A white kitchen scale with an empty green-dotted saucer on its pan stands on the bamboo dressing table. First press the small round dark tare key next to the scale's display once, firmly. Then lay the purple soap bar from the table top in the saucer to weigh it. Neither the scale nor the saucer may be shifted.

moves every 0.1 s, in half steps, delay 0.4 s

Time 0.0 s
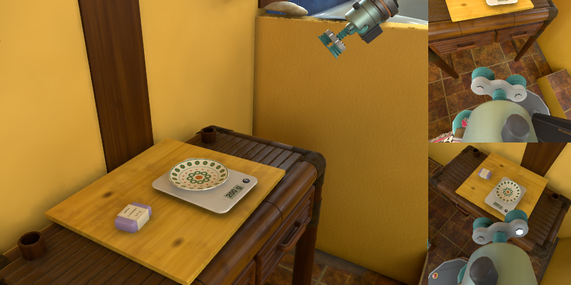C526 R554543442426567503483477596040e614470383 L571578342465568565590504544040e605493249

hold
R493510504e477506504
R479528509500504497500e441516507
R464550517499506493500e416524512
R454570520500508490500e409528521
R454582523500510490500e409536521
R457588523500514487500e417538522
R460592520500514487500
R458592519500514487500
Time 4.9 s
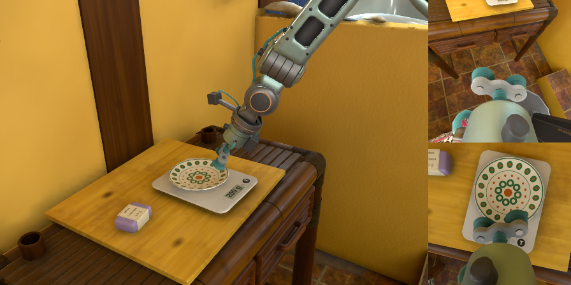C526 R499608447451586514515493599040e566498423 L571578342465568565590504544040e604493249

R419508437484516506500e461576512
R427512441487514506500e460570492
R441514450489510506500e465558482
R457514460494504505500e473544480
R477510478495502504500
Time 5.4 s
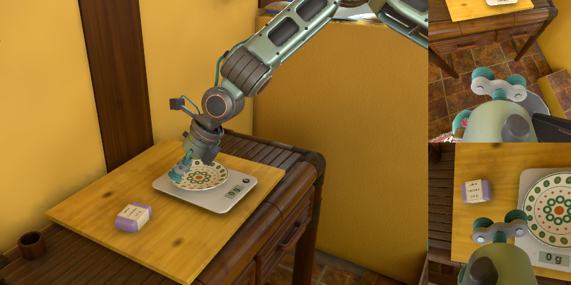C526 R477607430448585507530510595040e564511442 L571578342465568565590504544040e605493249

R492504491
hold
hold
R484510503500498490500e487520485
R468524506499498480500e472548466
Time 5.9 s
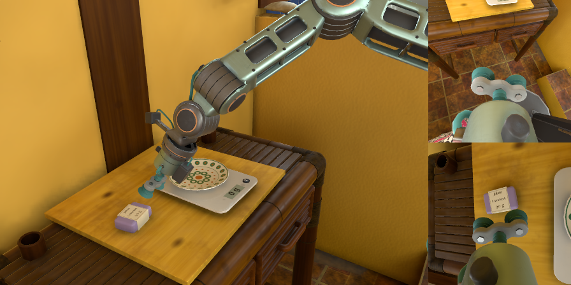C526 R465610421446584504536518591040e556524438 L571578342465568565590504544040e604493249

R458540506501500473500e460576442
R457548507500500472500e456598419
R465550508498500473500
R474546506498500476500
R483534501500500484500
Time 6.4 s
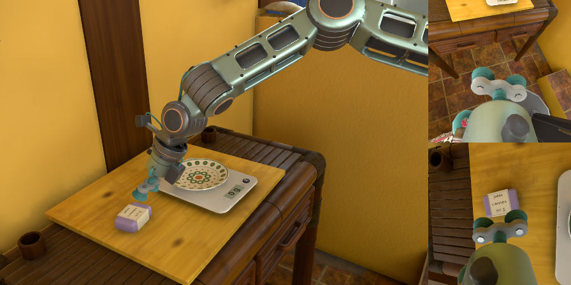C526 R460615422456590504537514592040e551533432 L571578342465568565590504544040e605493249

R488528495501498494460
R490520500501500502500
R494516502
hold
hold
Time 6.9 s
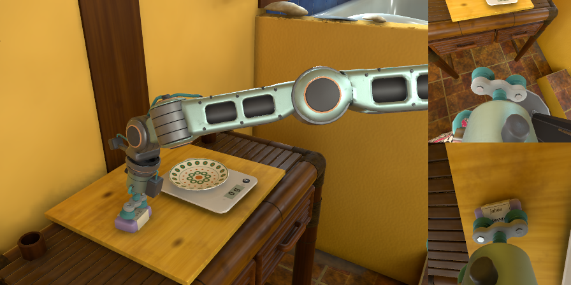C526 R454625422473596502539509592040e545558412 L571578342465568565590504544040e605493249

hold
R498504501
hold
hold
R500484503
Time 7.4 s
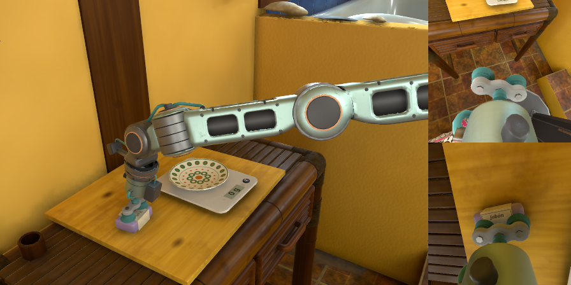C526 R454627422473596502538509592000e546564411 L571578342465568565590504544040e604493249

R506464508500500500500
R519446523
R536440538
R553446555
R563458567
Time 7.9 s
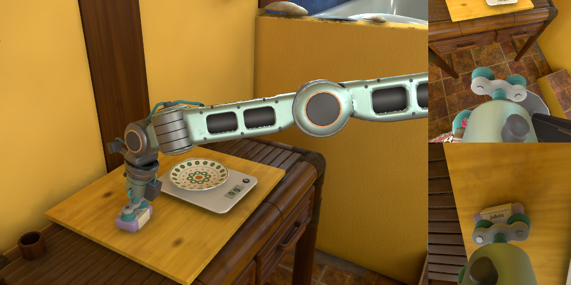C526 R454624423473596502538509592000e545560411 L571578342465568565590504544040e604493249

R568474573e549426628
R571486573
R572496575
R568504573
R562516568500498500500
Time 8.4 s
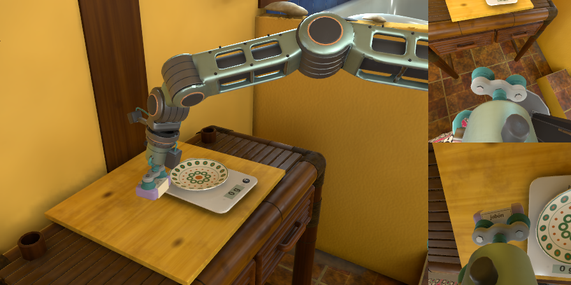C526 R466614435473596503539508592000e549540431 L571578342465568565590504544040e604493249

R553526558
R535530539
R517530520
R506520508
hold
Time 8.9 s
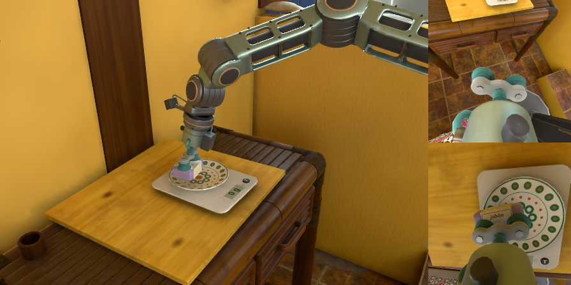C526 R483615454473596502538508592000e563532457 L571578342465568565590504544040e605493249

hold
R500498500500500503500
hold
hold
R500500500
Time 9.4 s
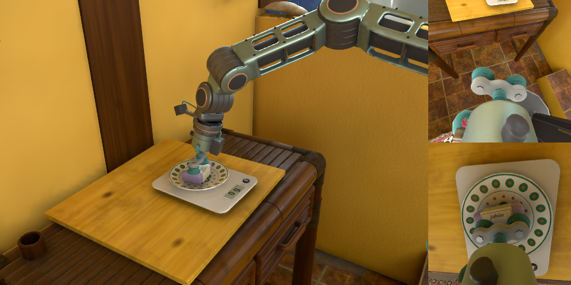C526 R487620458474596502538508592000e567535463 L571578342465568565590504544040e605493249

R500504500
R500508500
R500512500
R500512500
R500498500
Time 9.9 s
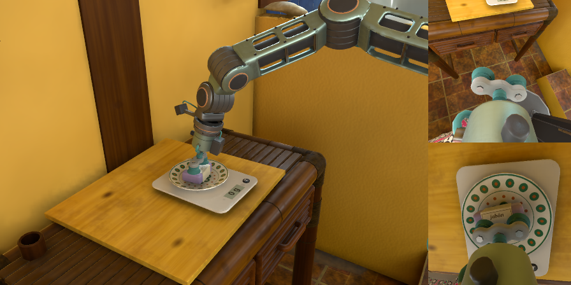C526 R487620458473596502538509592000e567535463 L571578342465568565590504544040e605493249

hold
R498498501
hold
hold
hold
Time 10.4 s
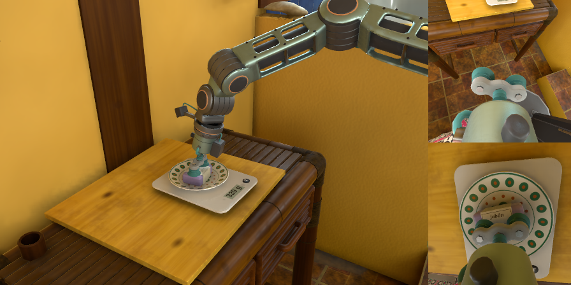C526 R487621458473596502538509592000e567535463 L571578342465568565590504544040e605493249

R500500500500500500530
hold
hold
hold
R503494500
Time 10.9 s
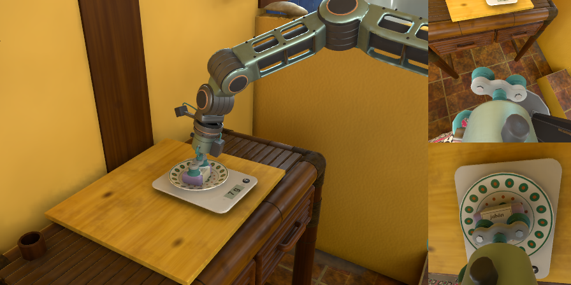C526 R487621458473596502538509592000e567535463 L571578342465568565590504544040e605493249

R509474498501500502500
R517448496504502507500
R530424493508502516500
R541408490515504524500
R547406485516504528500
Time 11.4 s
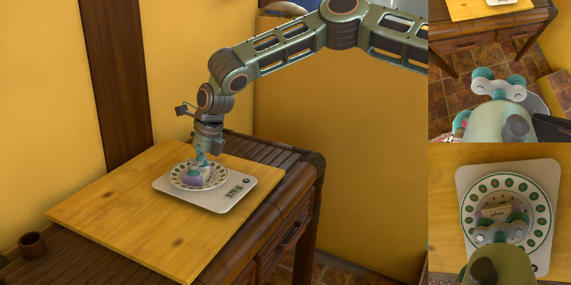C526 R487620458473596502538509592040e567535463 L571578342465568565590504544040e605493249

R547414482516504528500
R543430483513504523500
R534448485510502515500
R519472492
R506492498501500502500
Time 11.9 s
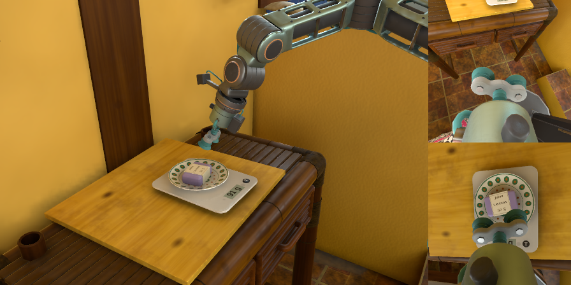C526 R496599455456589512539507592040e581527474 L571578342465568565590504544040e605493249

R500500500
hold
hold
hold
hold
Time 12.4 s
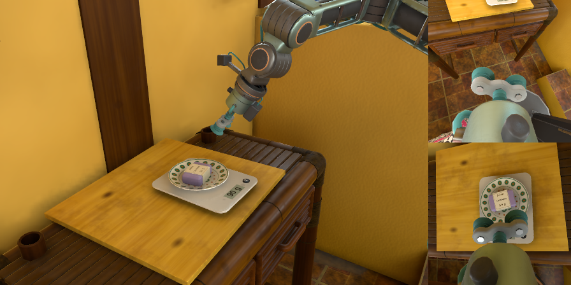C526 R502590452447583518540505592040e589525479 L571578342465568565590504544040e605493249

hold
hold
hold
hold
hold
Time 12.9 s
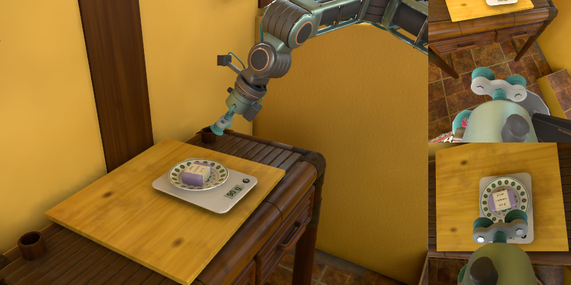C526 R502590452447583518540505592040e589525479 L571578342465568565590504544040e605493249

hold
hold
hold
hold
hold
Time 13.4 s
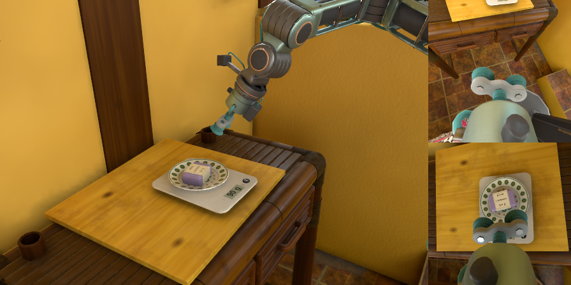C526 R502590452448583518540505592040e589525479 L571578342465568565590504544040e605493249

hold
hold
hold
hold
hold
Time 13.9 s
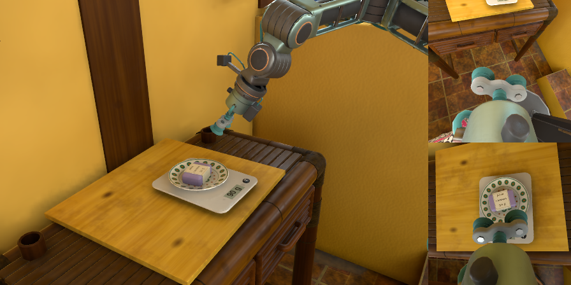C526 R502590452448583518540505592040e589525479 L571578342465568565590504544040e605493249

done
